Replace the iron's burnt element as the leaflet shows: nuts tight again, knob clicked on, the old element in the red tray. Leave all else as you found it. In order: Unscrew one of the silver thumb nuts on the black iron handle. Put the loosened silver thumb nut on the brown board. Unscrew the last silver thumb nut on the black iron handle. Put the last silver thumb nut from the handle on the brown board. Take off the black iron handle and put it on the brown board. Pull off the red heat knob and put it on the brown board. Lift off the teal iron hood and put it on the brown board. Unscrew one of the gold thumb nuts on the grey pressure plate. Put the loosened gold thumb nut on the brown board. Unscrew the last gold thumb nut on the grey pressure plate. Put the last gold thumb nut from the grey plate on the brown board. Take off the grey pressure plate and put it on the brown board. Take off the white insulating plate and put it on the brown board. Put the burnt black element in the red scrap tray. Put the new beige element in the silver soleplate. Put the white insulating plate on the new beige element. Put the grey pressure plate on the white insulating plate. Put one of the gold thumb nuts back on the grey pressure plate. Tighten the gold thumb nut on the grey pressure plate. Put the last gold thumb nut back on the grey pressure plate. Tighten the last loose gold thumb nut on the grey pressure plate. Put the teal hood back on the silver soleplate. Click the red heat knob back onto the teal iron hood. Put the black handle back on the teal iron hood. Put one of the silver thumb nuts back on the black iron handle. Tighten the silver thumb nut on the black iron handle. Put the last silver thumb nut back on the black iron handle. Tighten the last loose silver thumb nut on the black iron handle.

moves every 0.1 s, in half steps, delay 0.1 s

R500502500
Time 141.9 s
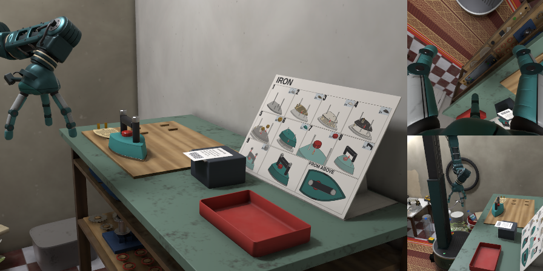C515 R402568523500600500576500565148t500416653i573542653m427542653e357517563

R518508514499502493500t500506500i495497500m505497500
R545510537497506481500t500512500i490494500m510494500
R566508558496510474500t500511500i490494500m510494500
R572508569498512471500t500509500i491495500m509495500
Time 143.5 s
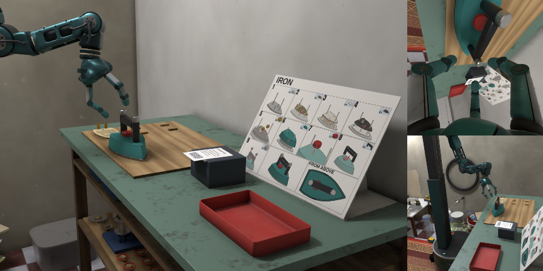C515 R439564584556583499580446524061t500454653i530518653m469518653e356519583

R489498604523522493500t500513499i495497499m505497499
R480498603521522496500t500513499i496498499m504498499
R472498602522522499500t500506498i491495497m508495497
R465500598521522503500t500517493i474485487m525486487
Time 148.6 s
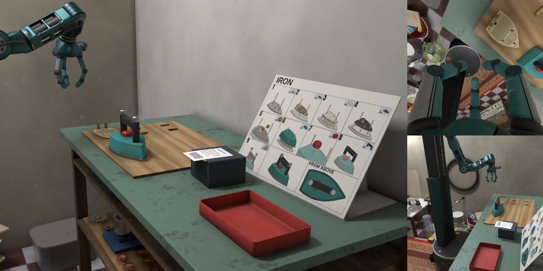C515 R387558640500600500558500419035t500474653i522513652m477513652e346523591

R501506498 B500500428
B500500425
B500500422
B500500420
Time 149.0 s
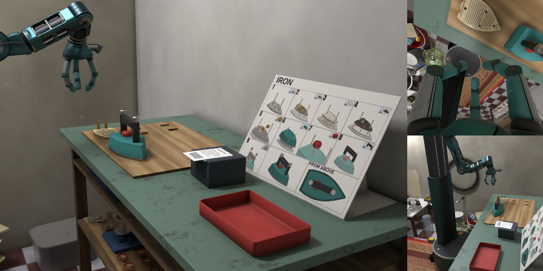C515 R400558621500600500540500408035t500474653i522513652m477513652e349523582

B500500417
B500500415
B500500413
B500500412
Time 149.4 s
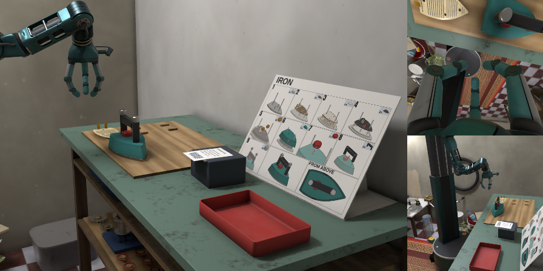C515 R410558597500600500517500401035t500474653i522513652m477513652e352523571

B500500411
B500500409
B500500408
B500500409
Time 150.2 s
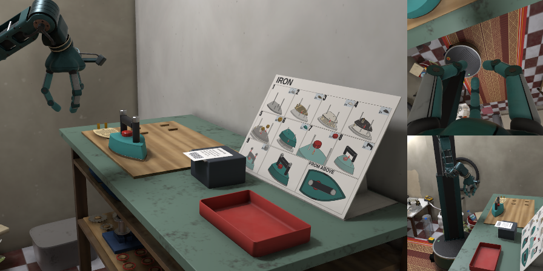C515 R411558541500600500465500406035t500474653i522513652m477513652e347523548

B500500411
B500500412
B500500414
B500500416
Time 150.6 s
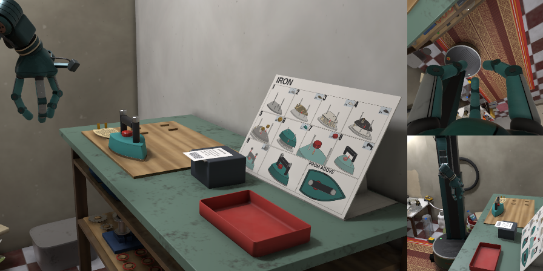C515 R401558515500600500443500418035t500474653i522513652m477513652e341523538

B500500418
B500500421
B500500424
B500500426
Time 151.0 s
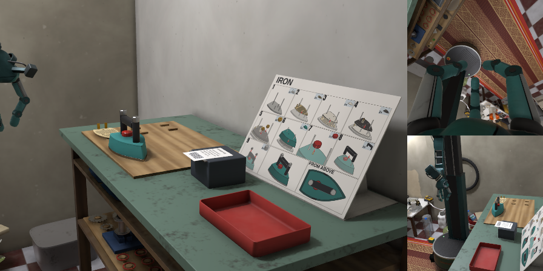C515 R386558495500600500425500434035t500474653i522513652m477513652e333523531

B500500429
B500500433
B500500436
B500500440
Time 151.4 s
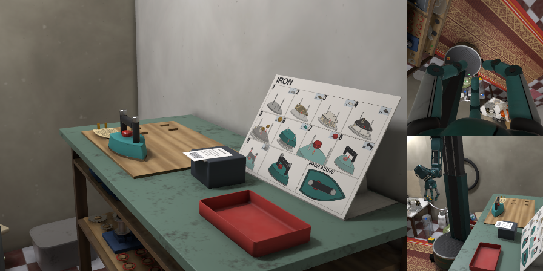C515 R368558479500600500412500452035t500474653i522513652m477513652e323523525

B500500444
R502506501 B500500449
B500500453
B500500458
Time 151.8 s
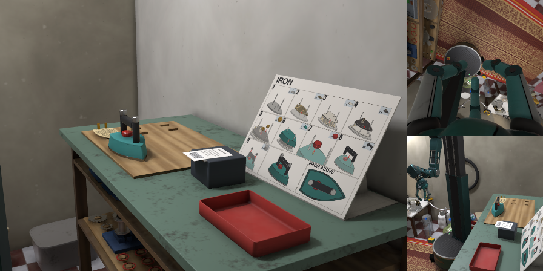C515 R355558471500600500407500464035t500474653i522513652m477513652e318523524

B500500462
B500500467
B500500472
B500500477
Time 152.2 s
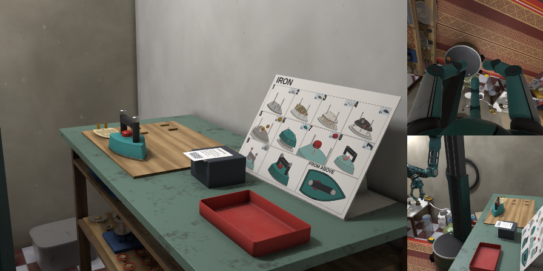C515 R345558467500600500403500474035t500474653i522513652m477513652e313523523

B500500482
R502506501 B500500487
B500500492
hold
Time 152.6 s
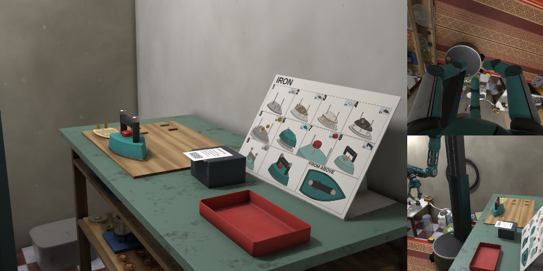C515 R340558465500600500402500479035t500474653i522513652m477513652e310523522

B501500503
B503500509
B505500516
B507500522
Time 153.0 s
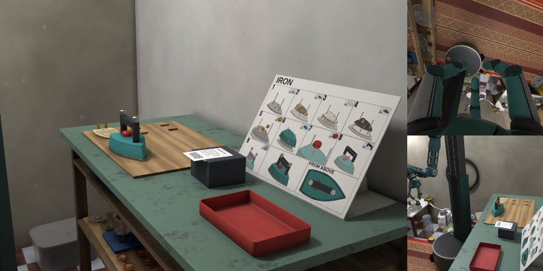C515 R341558465500600500402500478035t500474653i522513652m477513652e310523522

B509500528
R503506499 B511500534
B512500539
B514501545
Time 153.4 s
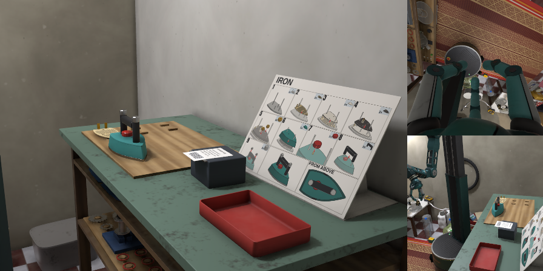C515 R350558464500600500405500470035t500474653i522513652m477513652e314523519

B516501550
B518501555
B519501558
B521501564
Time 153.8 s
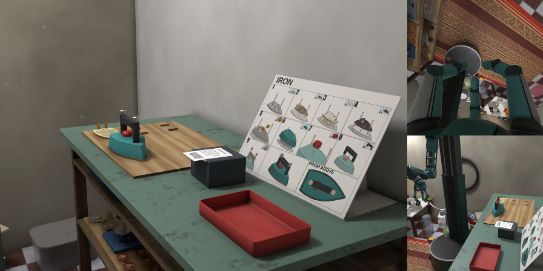C515 R365558465500600500410500456035t500474653i522513652m477513652e320523514

B522501568
R502506501 B523502572
B524502576
B525502578
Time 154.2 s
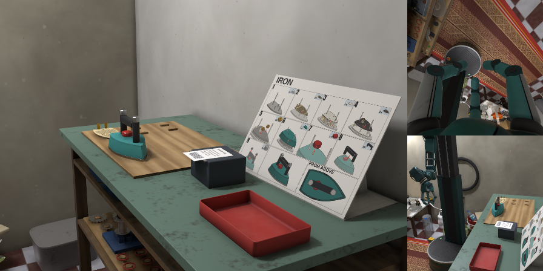C515 R384558470500600500421500439035t500474653i522513652m477513652e331523509

B526502580
B527502584
B528502585
B529503587
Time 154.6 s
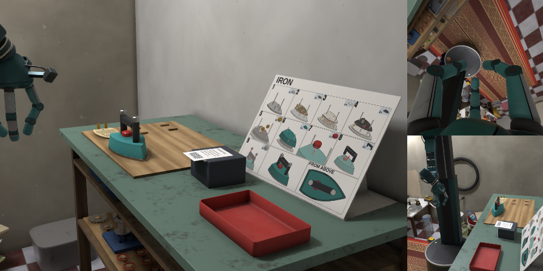C515 R406558480500600500437500422035t500474653i522513652m477513652e344523505

B529503589
B529503589
B529503588
R499506502 B529503588
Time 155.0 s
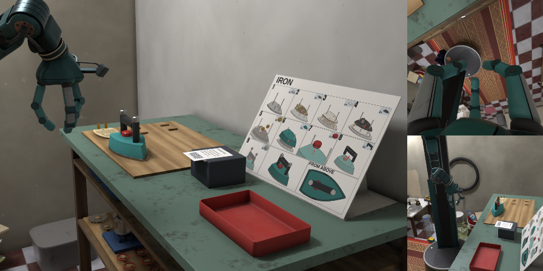C515 R428558499500600500462500407035t500474653i522513652m477513652e364523506

B528503588
B528503587
B528503586
B528503584
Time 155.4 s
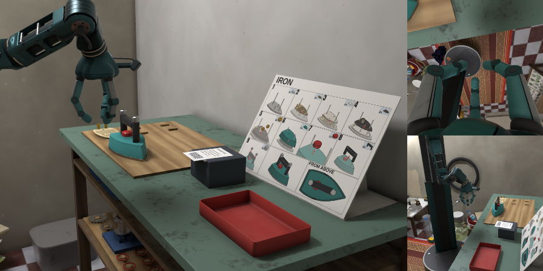C515 R442558520500600500487500401035t500474653i522513652m477513652e378523511

B527503582
B526502578
B525502577
B524502575
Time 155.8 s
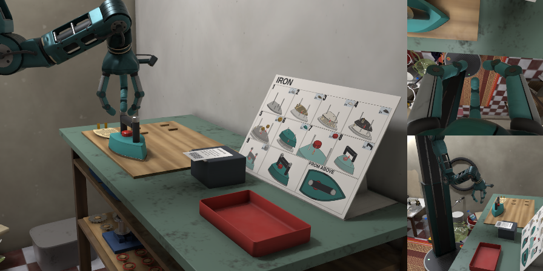C515 R450558540500600500508500400035t500474653i522513652m477513652e387523516

B522502572
B521502566
B520502562
B519502558
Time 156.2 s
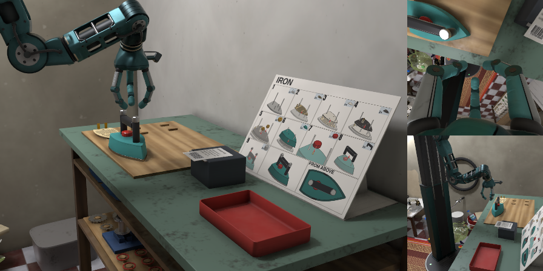C515 R453558560500600500528500404035t500474653i522513652m477513652e397523525

B517502553
B515502548
B513502543
B512502537
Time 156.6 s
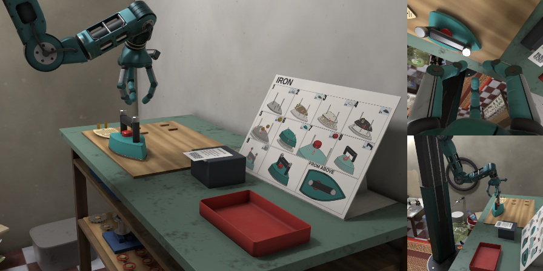C515 R452558575500600500542500409035t500474653i522513652m477513652e403523532

R499506497 B510502532
R501506498 B508501526
B506501520
B504501515
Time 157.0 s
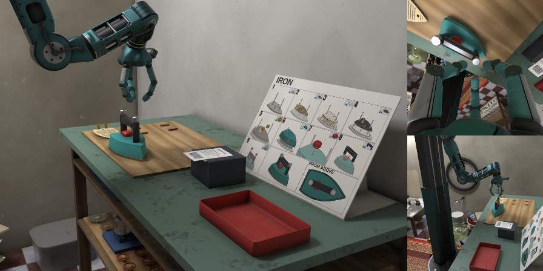C515 R451558584500600500550500413035t500474653i522513652m477513652e405523537

B502501510
hold
hold
R501506498
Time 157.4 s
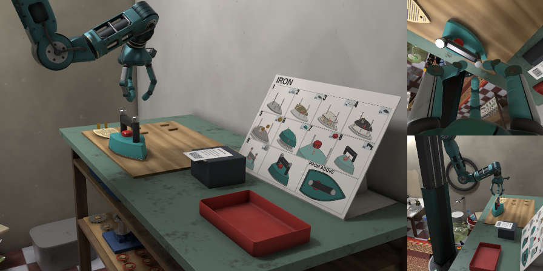C515 R451558585500600500551500414035t500474653i522513652m477513652e406523538

R501506498
hold
hold
R500502500 B500500500
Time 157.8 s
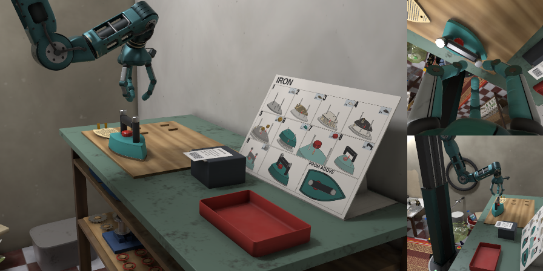C515 R451558585500600500552500414035t500474653i522513652m477513652e406523538

hold
hold
hold
hold
R502512496500524500500t500503500i498499500m503498500
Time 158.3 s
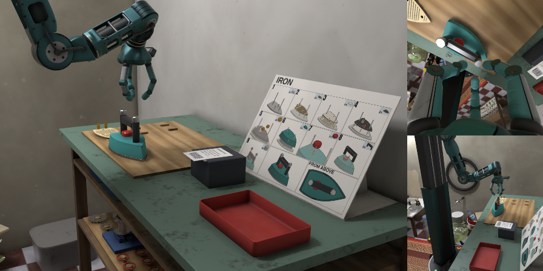C515 R451558585500600500551500414035t500474653i522513652m477513652e406523538

R501520492500548500500t500508497i491495496m509495496
R499522488500558500500t500502500i498499500m501499500
R499522488500558500500t500507497i492496497m507496497
R500522491500558500500t500498501i503502502m497502502
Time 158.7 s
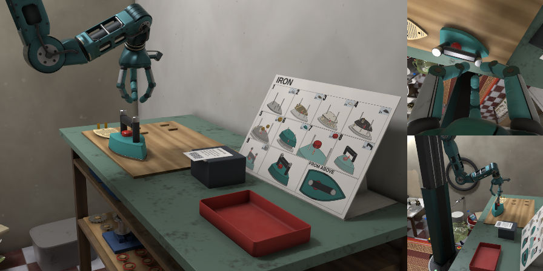C515 R451560584500600500522500402025t500479652i518510651m482510651e402524536

R500524491501560498500m498501502
R500522491501560498500t500496502
R500522489500558500500
R500522489498558499500
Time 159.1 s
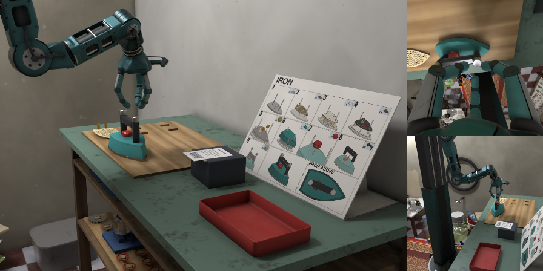C515 R451564582500600500479500402029t500477652i520511652m480511653e394526532

R500522489498558499500
R501522492501558498500
R500520491501554498500
R500514496501534498500
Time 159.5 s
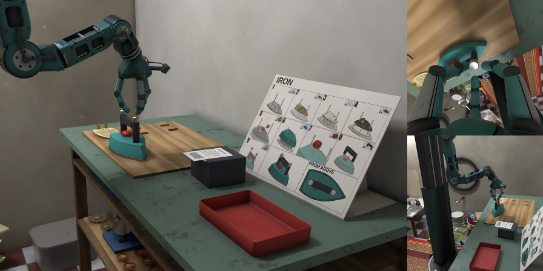C515 R451567580500600500441500419029t500477653i520512652m480511653e389526529

R499510497500514500500
hold
R500506500
hold
hold
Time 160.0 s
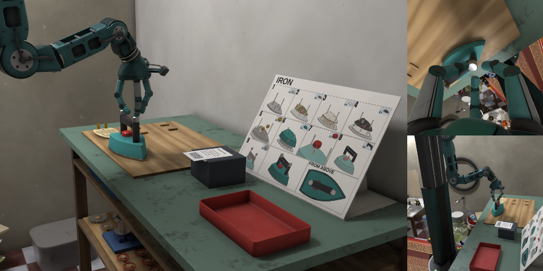C515 R451568579500600500433500426029t500477653i520512652m480511653e388527528

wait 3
R499510506500494500500t500505500i496498500m505497500
R500514511500488500500
R499516508500486500500t500506500i496498500m505497500
R498518504500488500500t500506500i496497500m505497500
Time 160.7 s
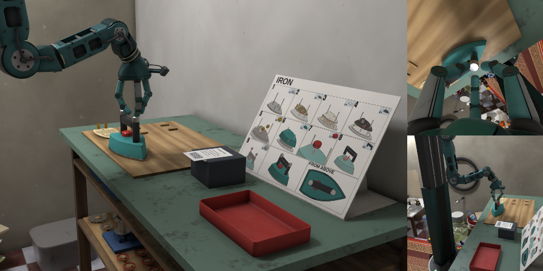C515 R451569580500600500436500423023t500481653i518510652m483510653e388527528

R500524500500502500500t500504500i496498500
R500528500t500503499i496498499m505497498
R498522499500468500500t500506497i493496496m508495495
R499520497497420501500m508495496
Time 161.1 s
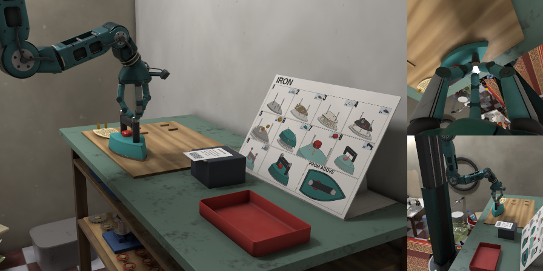C515 R451571581500600501437501422013t500486652i514508653m487507653e388527528

R501518498497388501500m507496497
R501518498499376502500
R501518498499374502500
R501518498499376502500
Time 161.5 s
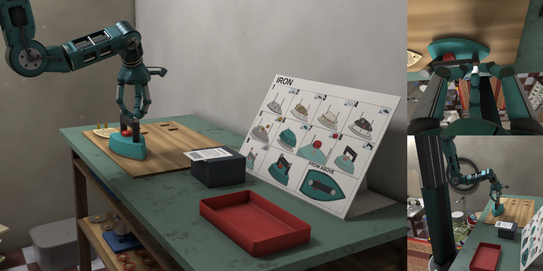C515 R451571581501600500501500400012t500486652i514508652m488507652e395526531

R501508498501406503500
R503496499501448503500
R503496499499516502500
R502500501498578499500
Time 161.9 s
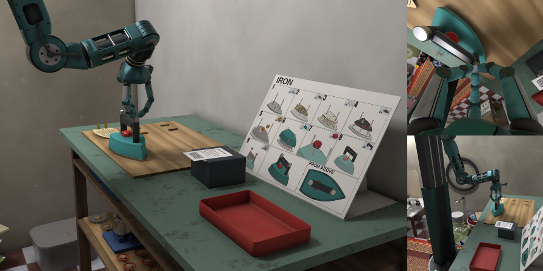C515 R451570581500600500561500421009t500489651i512507651m489506652e404524536

R497502501500616500500
R497504501500624500500t500495503i504502504m498501501
R499506502500624500500
R501506503501620498500t500496502i503502503
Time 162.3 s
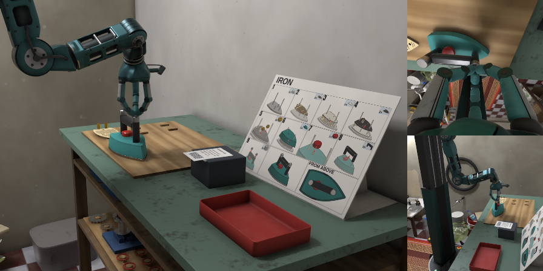C515 R451570580499600499497499400003t500490651i509505650m492505650e395526531

R502514501502592496500
R500524500502552496500
R498524499500492500500
R498522499497432501500
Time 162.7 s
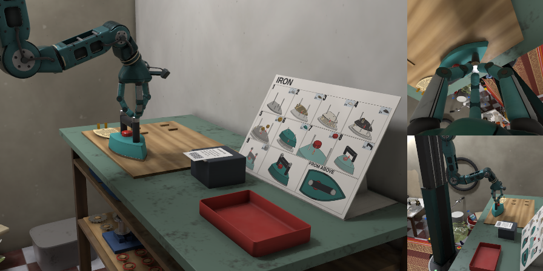C515 R451570581500600501437501422011t500486653i512507653m488507652e388527528

R499522497497394501500
R500520500499378502500
R500520500499372502500
R501520498499372502500
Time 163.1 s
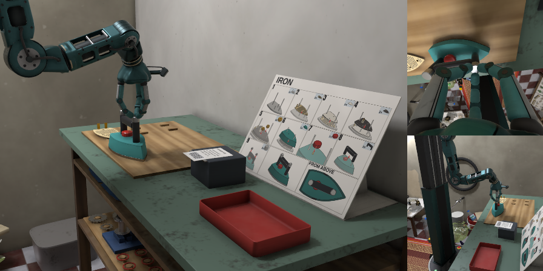C515 R451571581501600500493500400011t500486653i512507652m488507652e394526531

R501512498501394503500
R500502500501430503500m500500502
R500498500501492503500
R500500500499560502500
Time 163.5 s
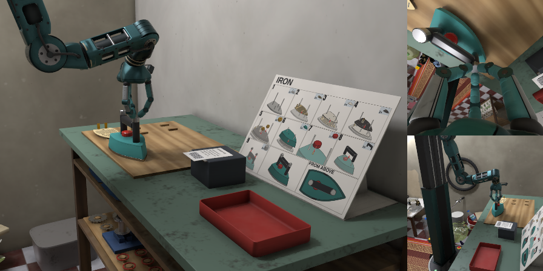C515 R451570581501600500561499420012t500486653i512507652m488507653e404524536

R499502497500606500500
R496504498500622500500m501499499
R497504501501624498500
R499506502501622498500
